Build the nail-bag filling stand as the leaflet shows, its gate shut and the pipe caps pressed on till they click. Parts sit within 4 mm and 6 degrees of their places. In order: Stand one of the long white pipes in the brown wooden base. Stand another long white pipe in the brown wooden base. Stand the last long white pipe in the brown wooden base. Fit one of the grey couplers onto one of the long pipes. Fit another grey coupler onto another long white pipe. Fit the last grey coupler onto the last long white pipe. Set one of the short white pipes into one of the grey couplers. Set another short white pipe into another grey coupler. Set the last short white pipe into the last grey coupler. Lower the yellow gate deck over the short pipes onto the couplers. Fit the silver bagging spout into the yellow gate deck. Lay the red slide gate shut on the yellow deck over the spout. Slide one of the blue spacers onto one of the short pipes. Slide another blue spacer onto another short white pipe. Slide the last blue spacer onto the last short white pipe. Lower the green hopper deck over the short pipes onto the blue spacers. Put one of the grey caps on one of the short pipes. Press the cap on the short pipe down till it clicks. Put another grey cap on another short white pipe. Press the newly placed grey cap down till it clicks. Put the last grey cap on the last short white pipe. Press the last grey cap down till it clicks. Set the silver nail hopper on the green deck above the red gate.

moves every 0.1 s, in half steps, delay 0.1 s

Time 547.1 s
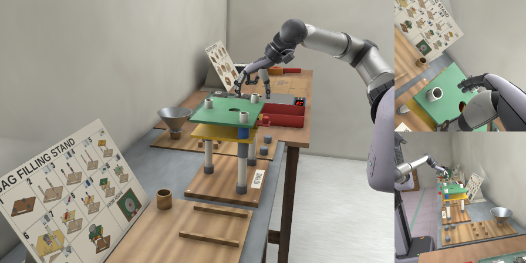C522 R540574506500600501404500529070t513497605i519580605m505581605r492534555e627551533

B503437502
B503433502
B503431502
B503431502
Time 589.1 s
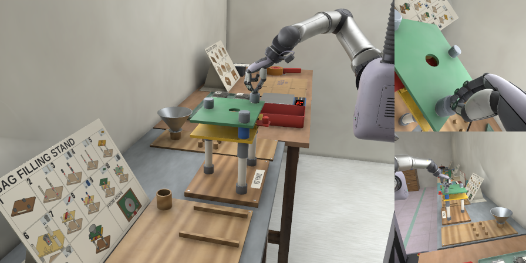C522 R547583547498600500401498512000t513537602i519544604m505545604r492534554e629532593

R498528500t499491503m500505502
Rt499490503i502508502
Rt500489503i502509502m501505502
Rt499487503i502510502
R498524500t499481503i502514502m501510502e493510505
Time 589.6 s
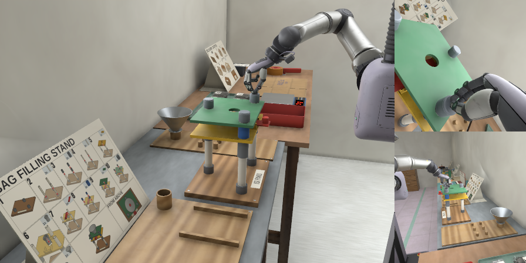C522 R547583547497600500401497512000t513537603i519545604m505547604r492534555e629532593

R498508500t500470502i501524501m501520502
R496488499t500457500i502535500m500532501
R493458507t501448495i500540496m500539497
R487432518500504498500t501450487i499524498m499526498
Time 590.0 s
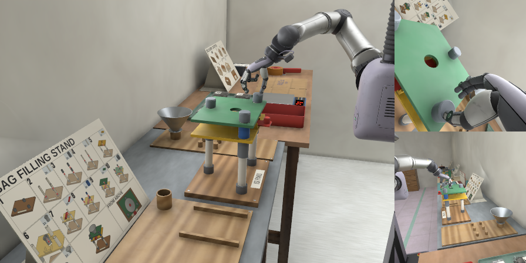C522 R547583547500600500401500512051t513508605i521573605m506571606r492534555e628533593

R471426542500506500500t502482496i499511500m500514500
R455442568500510500500t501503502m500503502
R437470589500512500500t498511505e483510503
R429492602500514500500t498509504
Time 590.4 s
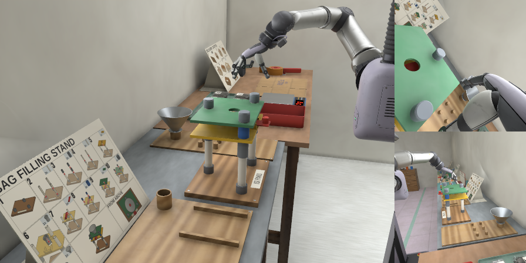C522 R542572555500600500401500516080t515482601i520590604m505590605r492534555e629531592

R427506606502514500500
R429512606502514500500
R431514603502514500500
R437516595502514500500
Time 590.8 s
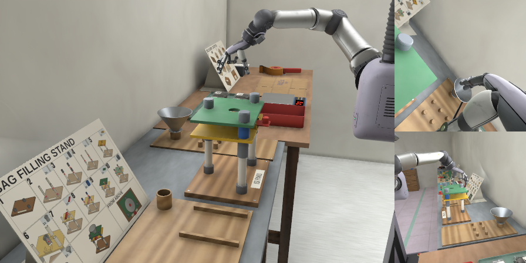C522 R530572573500600500403500524080t513489603i520590604m505590605r492534555e624533593

R447514579
R461510557
R479504533
hold
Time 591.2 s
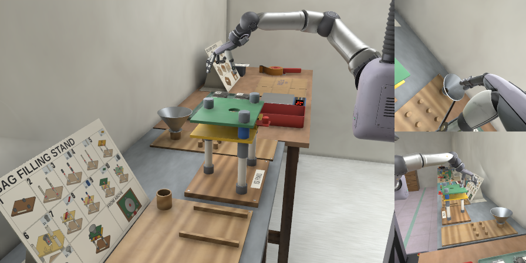C522 R521575586500600500404500529080t513489603i520590604m505590605r492534555e618534592

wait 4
R501498496
hold
hold
R501498496 B503497500
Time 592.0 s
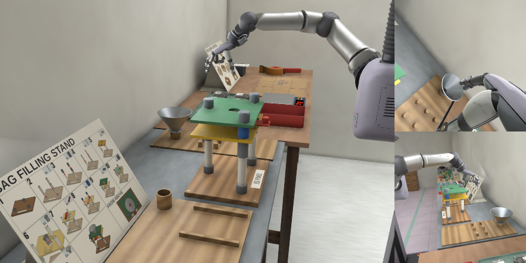C522 R520575587500600500404500529080t513489603i520590604m505590605r492534555e617535591

B509487500
B517475500
B522468500
B519473499
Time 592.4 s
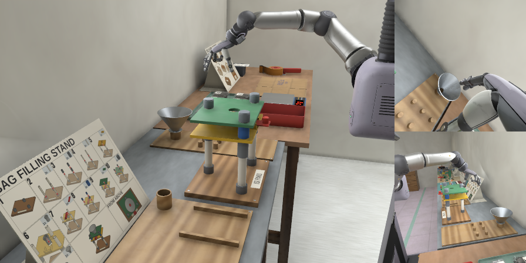C522 R518574594500600501404500529080t513489603i520590604m505590605r492534555e616535597

B510485499
hold
hold
hold
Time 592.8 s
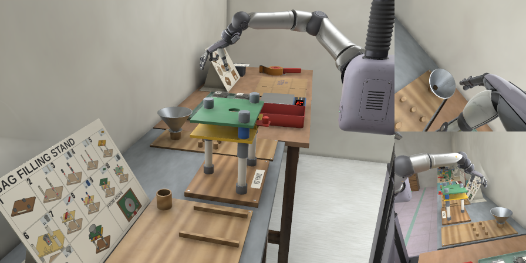C522 R516575602500600500404500529080t513489603i520590604m505590605r492534555e613534606

hold
hold
hold
R501496494
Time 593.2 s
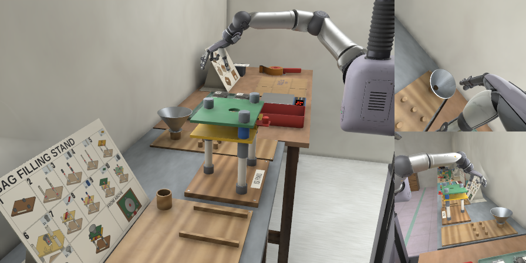C522 R516575602500600500404500529080t513489603i520590604m505590605r492534555e613535605

R501496494500500500500
hold
hold
hold
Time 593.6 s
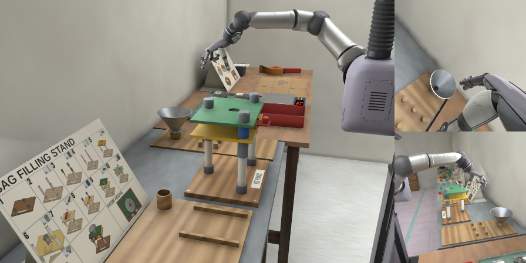C522 R516575601500600500404500529080t513489603i520590604m505590605r492534555e613535605

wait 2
Rr500499503
Ri499500500m499500500r500499518
Ri498499500m498500500r498520541
Rr497549542
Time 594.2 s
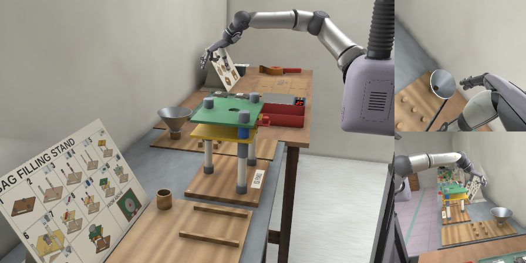C522 R516575601500600500404500529080t513489603i519590604m505590605r492531567e613535605

Ri499500500r498551527
Rr500538506
Rr501517499
Rr500508499
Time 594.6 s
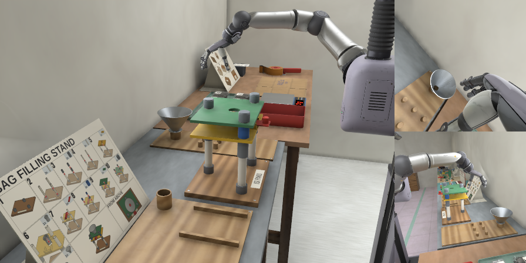C522 R516575601500600500404500529080t513489603i518589604m504590605r489585603e613535605

R496502501t500512501i500493501m500492500r500493499
R486508510501498504500t500517501i500488501m500488500r500489499
R472520522502496510500i500487501m500488500r500490499
R461538532505494521500t499512500i500488500m500488500r500488500
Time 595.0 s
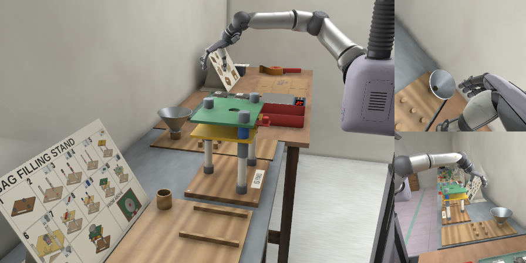C522 R515576603499600500404499529065t513502604i518580605m504581605r490579602e613535605

R454556537507492531500i500490500m500489500r500494500
R454574533508490538500t500506500i500499500m500499500r500495500
R460586524510488540500t500502500i500499500m500498500r500498500e503550523
R467596517510488540500t500502500i500498500r500496500e503556523
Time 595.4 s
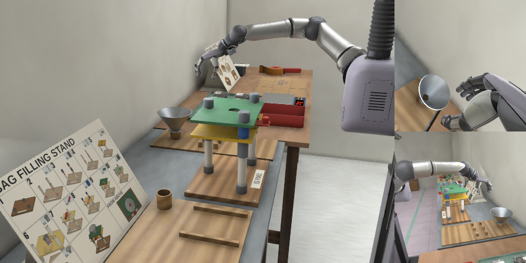C522 R507585609482598504405481524048t513511604i518571606m504572605r490571602e612540607

R470600510508486540500t500507499i500494499m500496499e500570524
R473604504508486540500t500499500i499500500m500499500
R476602500506486537500t500498500i500499500m500498500
R480598501507488533500
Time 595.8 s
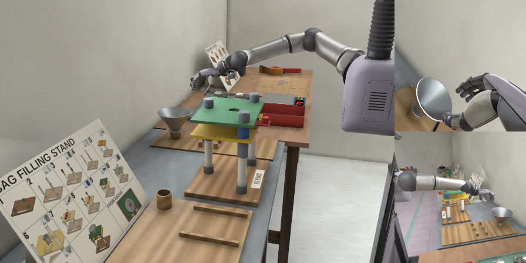C522 R501602611460591506410459516042t512514604i518568605m504569605r490568602e612551611

R481584503506492525500i500499500
R483566503e498594500
R486544502e493564495
R492524501
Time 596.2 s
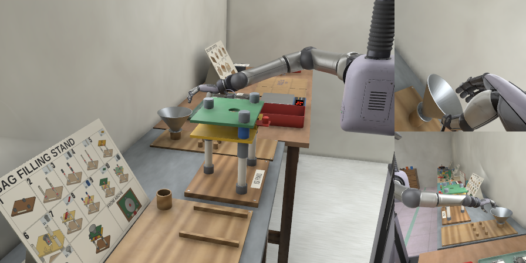C522 R497616612448585506416447510044t512511604i518568605m504568605r490568602e611569613

hold
hold
R500498498
hold
Rt500503500i500497500m500497500r500497500
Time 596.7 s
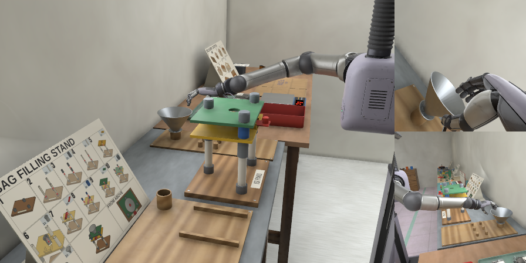C522 R496618612447585507416447510044t512511604i518568605m504568605r490568602e610573613

R494508499t500505500i500495500m500495500r500495500
R488522500i500495500m500495500r500495500e487524492
R478538501t500504500i500495500m500495500r500495500e480540485
R469546501t500504500i500495500m500495500r500495500e469546479
R465552503i500495500m500495500r500495500e462546474
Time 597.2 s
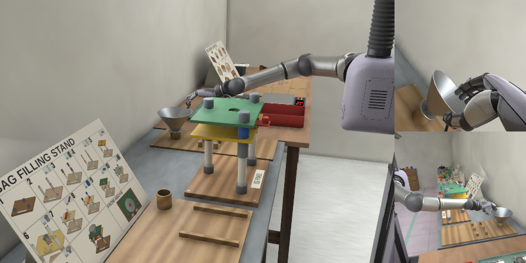C522 R494621612447585507416447510033t512516604i517562605m504562605r490562602e609576612

R463552502t500504500i500495500m500495500r500495500e460546469
R467546501t500504500i500495500m500495500r500495500e464542470
R473538502500500500500t500504500i500495500m500495500r500495500e468534473
R484522500t500504500i500494500m500495500r500495500e481524481
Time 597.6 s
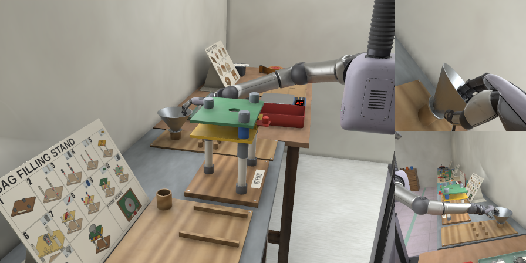C522 R488630613448585507416447510023t513520604i517556605m504556605r490556602e602584607

R492510499t500504500i500494500m500495500r500495500
Rt500504500i500494500m500495500r500495500
Rt500504500i500494500m500495500r500495500
Rt500505500i500494500m500495500r500495500
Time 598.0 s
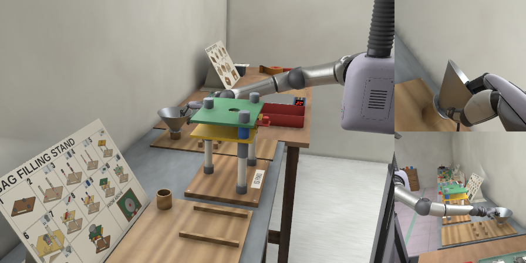C522 R486634613448585506416447510012t513525604i517549606m504550605r490550602e600587604

Rt500505500i500494500m500495500r500495500
Rt500505500i500498499m500495500r500495500
R502498498t500505500i500499499
Rt500506498i500495498m500498499r500499499
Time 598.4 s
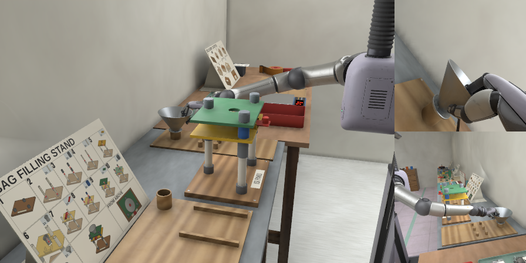C522 R486633613447585506416447510001t513530605i518543606m504544606r490544602e600587604

Rt503524489i499485493m500494496r500496498
Rt506537476i497476487m500490493r501494497
Rt507542470i497473484m501489493
Ri497472482m500489493r501494497
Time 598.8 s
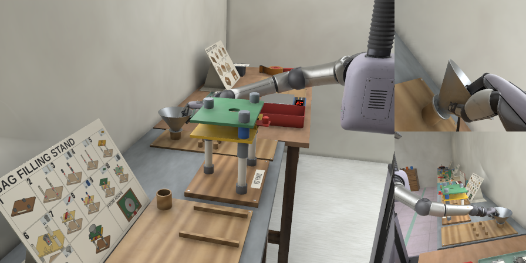C522 R486634613447585506416447510000t513532604i517542605m505541604r489543602e600587605

Rt506540471
hold
Rm501490494
R503492496499500504500
R503486496500500510500
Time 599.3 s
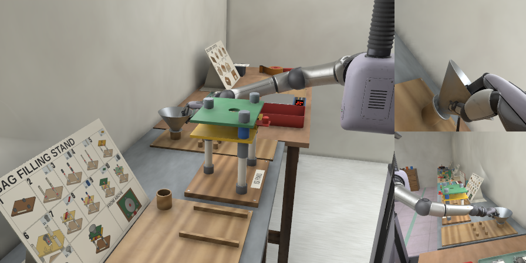C522 R486633613447585506416447510000t514533604i518541605m503541604r489542601e600587604

R503474494501500520500
R505462495504500529500
R507448497504500537500
R508440501506500539500
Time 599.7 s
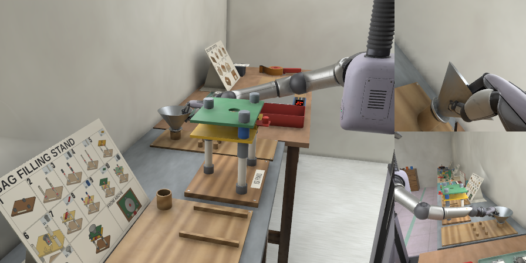C522 R485631613440580507421440509000t514533604i518542605m504540604r490541601e603594604

R510414500505492531500
R511388494505484519500
R515376484503474509500t503539472i496471481m501491495r501497499
R518384473501470504500
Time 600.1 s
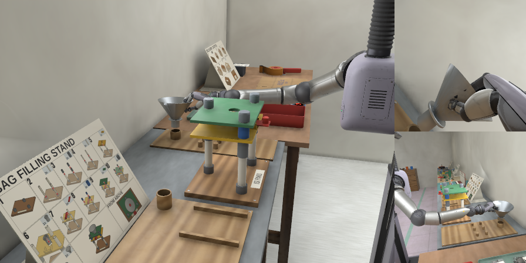C522 R486618612426567506433426505000t515534603i518542606m504540603r490541601e608600603

R526394466502468502500e514362553
R535396455504464503500e518354541
R545394446504462503500
R555396436504458503500
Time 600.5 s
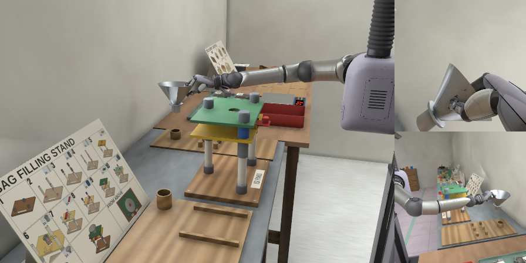C522 R489600606425566493435425491000t515534603i518542606m503540604r490541601e610578612

R561406422504458501500
R563414411504456501500
R564422403504456501500e531410495
R566428399504454501500e526416490
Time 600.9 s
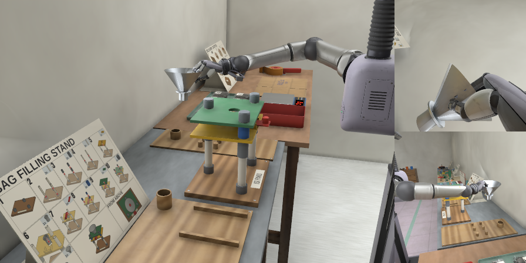C522 R498583594428565477440424474000t515534603i518542606m503540604r490541601e616558614

R567432397506454501500e524424488
R569436395506454503500t502538472i496470481r500496498e521432485
R569440393506456503500e519438483
R570446389504456503500e515444482
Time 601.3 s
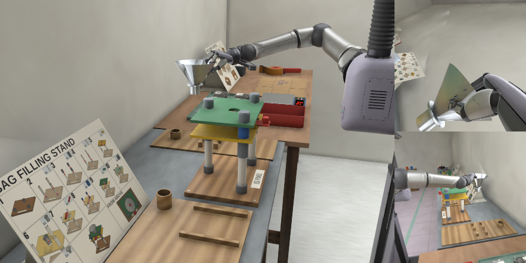C522 R510572577435565461449425458000t515534603i518542606m503540604r490541601e620545613

R570450388504456501500e510444477
R570454388504454501500
R570460388506456503500
R570472388504456503500t501538473m502491494r501495498
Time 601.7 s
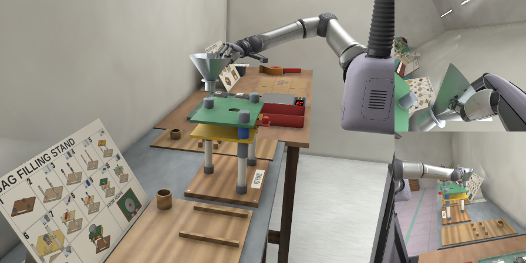C522 R522564559446566447462425445000t515534603i518543606m503540604r489541601e622536609

R568488391504462503500
R559512408502474502500
R545534430e496518510
R527544458e496528515
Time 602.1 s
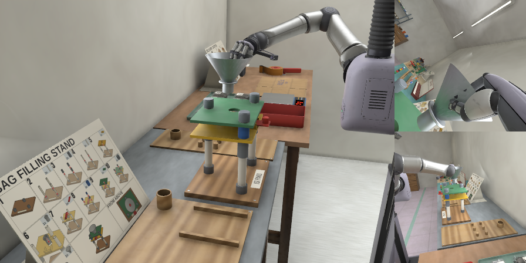C522 R533561541458567438476426437000t514534603i518543606m502540604r489540601e622531607

R513542480e492528513
R503526492500500500500
hold
hold
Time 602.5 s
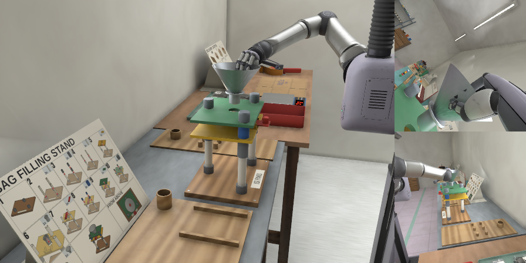C522 R537568536459566437478426436000t514534603i518543606m502540604r489540601e621535609

hold
hold
R500500498t500538473i496469480r502495498
R500502498502500498500
R500506498505500497500
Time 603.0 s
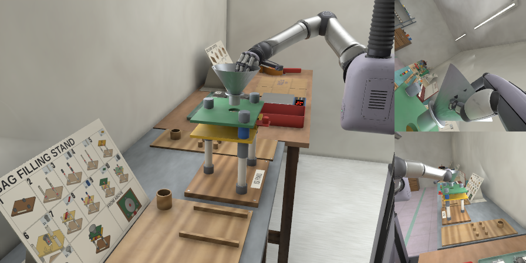C522 R537568536459567438477426436000t514534603i518543606m502540604r489540602e621535609

R500508498
R501510496504500499500
R501510496
R500512498
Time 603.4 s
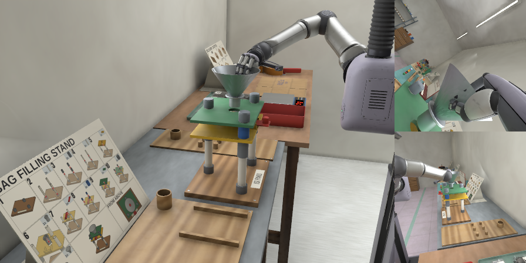C522 R536570536460569439476428434000t514533603i518542606m502540604r490540602e621534608

R500512498
R500512498
R500512498
R500512498
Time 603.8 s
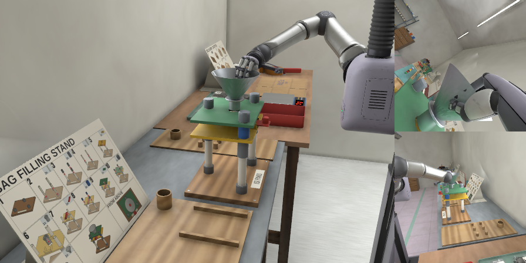C522 R536572536460569440476429434000t514534603i518542606m502540604r490540602e620535608

R500512498
R500512498
R500512498t499538473m502490494r500495497
R500512498
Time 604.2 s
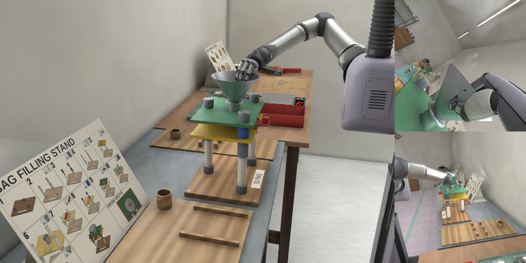C522 R536575536460569440476429434000t514534603i518542606m502540604r490540602e619536609

R500512498
R500512498m501491495r501494497
R500512498
R500512498
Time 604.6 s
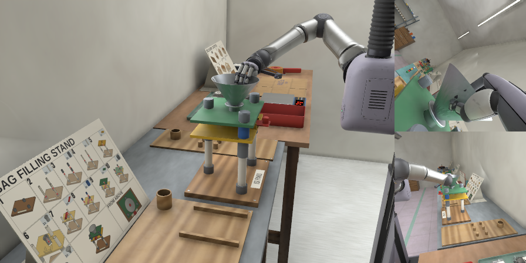C522 R536577536460569440476429434000t513533603i518542606m504540604r489540602e618537609

R500512498
R500512498
R500512498
R500510498
